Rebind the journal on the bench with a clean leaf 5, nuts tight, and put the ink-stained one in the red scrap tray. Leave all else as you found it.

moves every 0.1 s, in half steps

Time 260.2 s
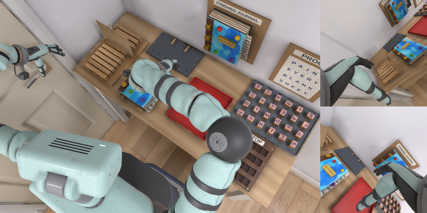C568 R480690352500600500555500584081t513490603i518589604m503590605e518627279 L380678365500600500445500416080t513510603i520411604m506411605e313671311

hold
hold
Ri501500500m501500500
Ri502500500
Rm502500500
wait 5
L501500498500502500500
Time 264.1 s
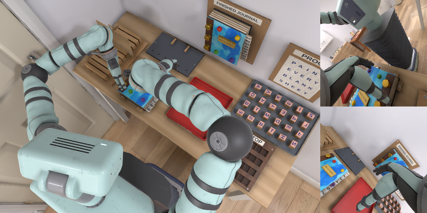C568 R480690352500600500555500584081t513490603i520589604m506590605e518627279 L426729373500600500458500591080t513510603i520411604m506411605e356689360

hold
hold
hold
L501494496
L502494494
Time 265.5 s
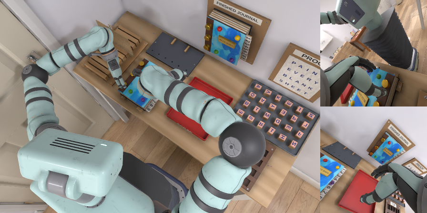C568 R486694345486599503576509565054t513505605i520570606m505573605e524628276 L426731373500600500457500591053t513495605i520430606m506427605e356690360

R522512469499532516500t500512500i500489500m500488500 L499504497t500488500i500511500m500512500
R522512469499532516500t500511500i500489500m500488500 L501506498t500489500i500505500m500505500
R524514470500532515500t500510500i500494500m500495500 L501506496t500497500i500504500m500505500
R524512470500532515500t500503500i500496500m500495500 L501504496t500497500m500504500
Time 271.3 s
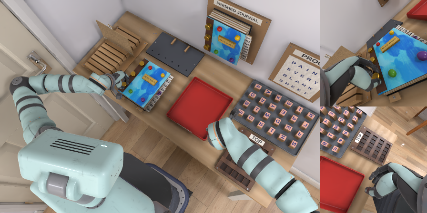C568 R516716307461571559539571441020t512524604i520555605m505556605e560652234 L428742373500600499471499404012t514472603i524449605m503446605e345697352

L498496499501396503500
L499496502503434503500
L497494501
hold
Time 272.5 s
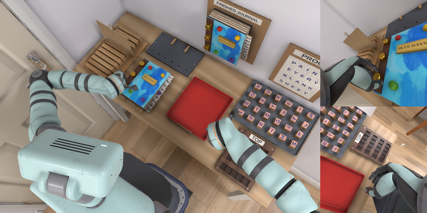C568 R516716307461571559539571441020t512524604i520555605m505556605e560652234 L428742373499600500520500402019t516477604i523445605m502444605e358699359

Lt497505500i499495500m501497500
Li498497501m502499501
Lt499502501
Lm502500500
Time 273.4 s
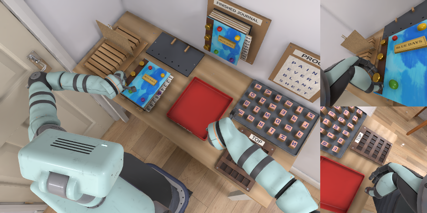C568 R516716307461571559539571441020t512524604i520555605m505556605e560652234 L428742374499600500509500400027t513481604i521441605m505441605e355701357

L499496497501536498500
L501496498500536500500
L501496498500542500500
L501498498500566500500
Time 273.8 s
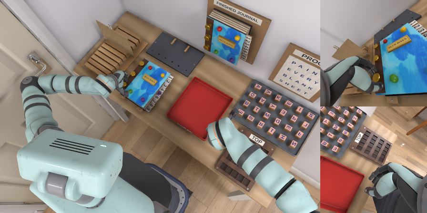C568 R516716307461571559539571441020t512524604i520555605m505556605e560652234 L428742374499600500480500402027t513481604i521441605m505441605e348700353

L499498497498594499500
L497498497498608499500
L499496497501610498500
L500496500501610498500e485464493
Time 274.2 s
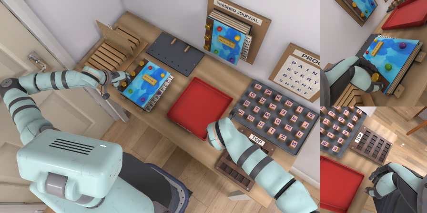C568 R516716307461571559539571441020t512524604i520555605m505556605e560652234 L428742373498600500424498435027t513481604i521441605m505441605e337689347

L499496502499608497500
L501496503499606497500
L502494501499608497500
L499496496498610499500
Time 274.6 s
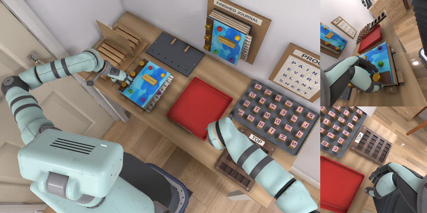C568 R516716307461571559539570441020t512524604i520555605m505556605e560652234 L428742374500600501402500522027t513481604i521441605m505441605e340691350

L499496496498612499500t500497500i499503500m500502500
L501496496500612500500t500495500i499505500m500505500
L501496496500596500500i500505500
L501496498501518503500t499496500i500504500m500504500
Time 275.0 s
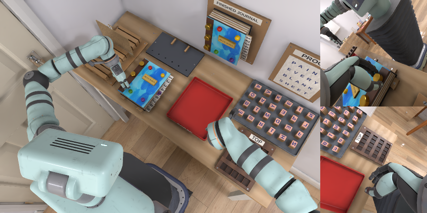C568 R516716307461571559539570441020t512524604i520555605m505556605e560652234 L428742374502600499447501585020t513478605i520445605m505445605e355697358

L499496497501436503500t500496499i500502499m500501499
L495498494501398503500t501484495i499507497m500505497
L497498497500390500500t504474490i498512496m499510495
L499496497500390500500t506471487i498513495m499512494e441466462
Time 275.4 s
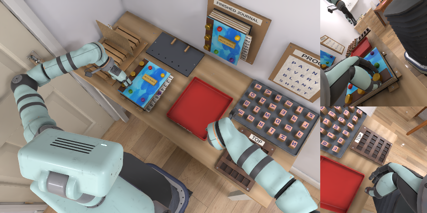C568 R516716307461571559539571441020t512524604i520555605m505556605e560652234 L428742374500600500407500537016t511475604i520446605m505446604e343693351

L499496497502392501500t506473488i498514495m499512495
L501496496502394501500t506473488i497516494m500513494
L502496494500396500500t506475489m500512495
L502498494501396498500t506477491i497515495m500510496
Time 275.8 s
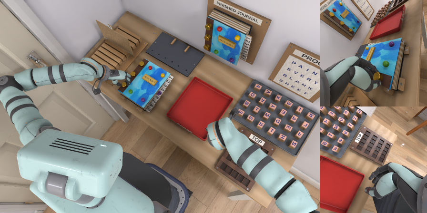C568 R516716307461571559539570441020t512524604i520555605m505556605e560652234 L427742374499600500409499458015t511474604i520446605m504448604e336685347

L502498494501392498500t505479492i498514496m501508497
L501496496501390498500t504481493i499513496m501507498
L503496497500388500500t504483494i499511497m501506498
L503498497502388501500t503485495i498510497m500505498
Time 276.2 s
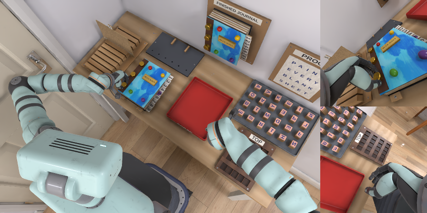C568 R516716307461571559539570441020t512524604i520555605m505556605e560652234 L427742373500600499470499405015t512474604i521445605m505447604e345696352

L503496499502396501500t503489497i498507498m500504499
L504494499503434503500t501496499i499503499m500502499
L504496501503480503500t500500499i501500500m500499500
L500498500500536500500t501500500i501498500m500499500
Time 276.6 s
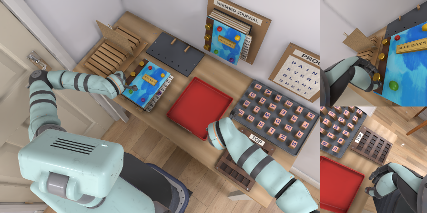C568 R516716307461571559539570441020t512524604i520555605m505556605e560652234 L428742373499600500519500402018t511477604i521445605m505447604e358699359

L499498497498582499500t501500500i500497500m500498500
L499496497501604498500t501501500i500497500m500498500
L500496500503610499500t500503500i500496500m500496500
L501496498503612499500i500498500
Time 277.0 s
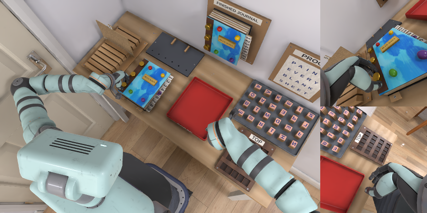C568 R516716307461571559539571441020t512524604i520555605m505556605e560652234 L427742373499600499450499414022t512478604i521442605m505444605e341695350

L501496498501612498500
L500496500500610500500e482466490
L499496502501608498500i499500500
L499496502499608497500m501500500
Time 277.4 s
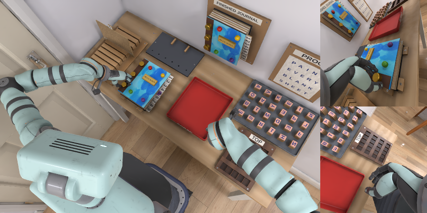C568 R516716307461571559539571441020t512524604i520555605m505556605e560652234 L428742373499600501402499480026t512480604i521441605m505442605e336687347

L500496500499608497500
L501496498498610499500
L501496496498612499500t500499500i500502500m500501500
L501496496500610500500t500496500i500505500m500504500
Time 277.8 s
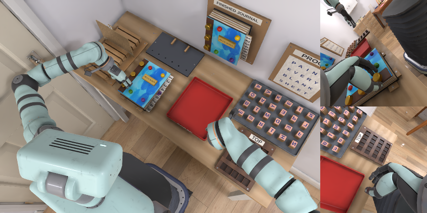C568 R516716307461571559539570441020t512524604i520555605m505556605e560652234 L428742374501600500419501558026t512480604i520441605m506442605e347695354

L501496496502604501500
L501496498501568503500i500505500m500504500
L501496498501528503500t501496499i500503499m500501499
Lt502479493i498511496m499509496
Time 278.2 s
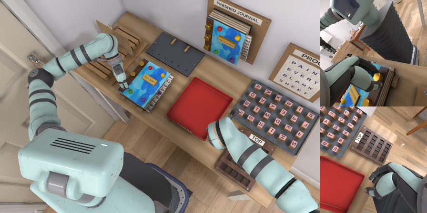C568 R516716307461571559539571441020t512524604i520555605m505556605e560652234 L428742374501600500458501591019t513477604i520445606m505445605e358697359

Lt504466484i497517493m499515493
Lt505465482i497518493m499515493
Lt504467484
L499498497500478500500t503474489i498514495m500512495
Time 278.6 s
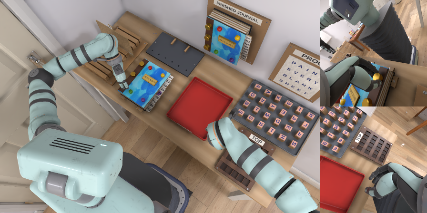C568 R516716307461571559539570441020t512524604i520555605m505556605e559652234 L428742374501600500458500591015t512474604i519446605m504447604e358697360

L499498497500436500500t502479492i499512496m500509496
L499498497500404500500t502483494i499510497m500507498
L499498497502392501500m500507498
L499498497502390501500i498509497
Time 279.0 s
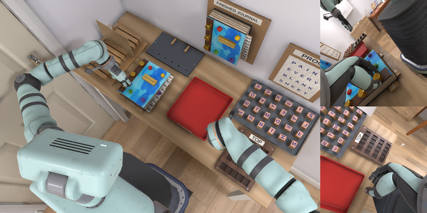C568 R516716307461571559539571441020t512524604i520555605m505556605e560652234 L428742374500600500412500548015t512475604i520446605m505446604e345694353

L501498498500390500500i498510497m500508497
L501498498500392500500e462458475
L499498497500396500500t503484494i498509497m500507497
L499498496501398498500t503484495
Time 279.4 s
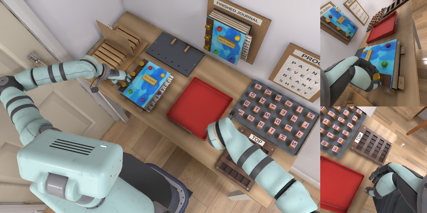C568 R516716307461571559539571441020t512524604i520555605m505556605e560652234 L428742374499600500405499469016t512475604i520446605m505446604e336685347

L501500498501394498500t503483494
L501498498501392498500t503481493i499511497m500509497
L500498500502390501500t503479493
L500498500501390503500t503479492i498512496m500510496
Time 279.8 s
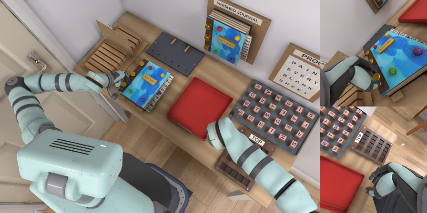C568 R516716307461571559539570441020t512524604i520555605m505556605e560652234 L428742373500600499458500409015t512475604i521446605m505447604e342694351

L501498498499390502500m500509497
L500498500501408503500t502487496i499507498m500505498
L500496500503452503500t500498500i500501500m500501500
L498498499501502503500t500501500i501499500m500499500
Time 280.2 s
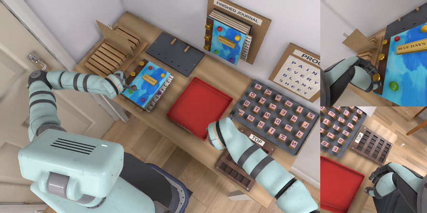C568 R516716307461571559539571441020t512524604i520555605m505556605e560652234 L428742374500600500519500402017t511476604i521447605m505447604e358699359

L497500497497556501500t501501500i500498500m500498500
L497498497497594501500t501501500i500497500m500498500
L498496499502610501500t500502500i500497500m500497500
L501496498503612499500i500497500
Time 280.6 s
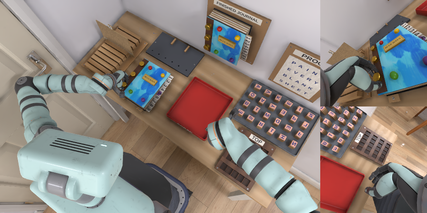C568 R516716307461571559539571441020t512524604i520555605m505556605e560652234 L428742373499600499461499408021t512478604i521443605m505444605e343697351

L501498498500612500500t500502500
L501498498500610500500m500499500
L499496502501610498500t501501500e489474494
L499494504499610497500
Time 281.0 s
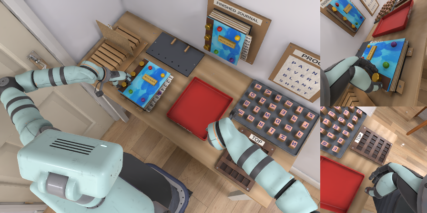C568 R516716307461571559539571441020t512524604i520555605m505556605e560652234 L428742373498600501405499468025t512480604i521441605m505442605e336687347

L499494502499608497500i499500500m500499500
L501496498499608497500
L501496496499610497500t500501500
L501496496498610499500t500496500i500504500m500504500
